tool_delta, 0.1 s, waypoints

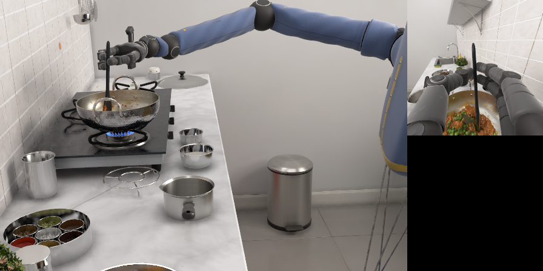R -299 316 1660, -37 0 -93, -93 3 37, 1, tips 0 -13 176, 15 9 177, -15 12 179. Base. Camera 658, -1 32 95, 100 4 0

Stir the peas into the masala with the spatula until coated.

R524476491501500506501t500528485i500480490m500472486 B500500500
